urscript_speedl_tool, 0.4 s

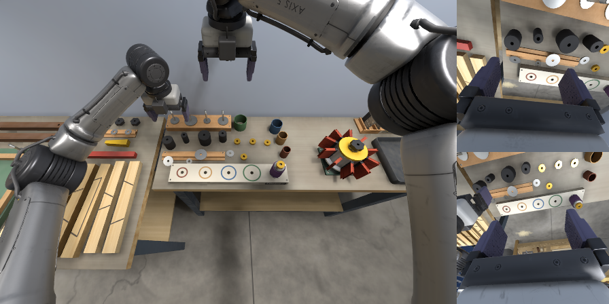R -2 254 363, 0 100 0, 100 0 0, 94. L -189 416 371, 0 100 2, 100 0 0, 94. Base. Head 0 61. Camera 1452, 0 87 49, 100 0 0

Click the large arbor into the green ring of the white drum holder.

speedl(in_tool([0.000, 0.000, 0.000, 0.00, 0.00, 0.00]), a=5) # right
rq_move(0) # right
speedl(in_tool([0.145, 0.042, 0.074, 0.01, 0.27, 0.01]), a=5) # left
rq_move(109) # left
set_base([0.000, 0.000, 0.000])
set_head([0.00, 0.00])
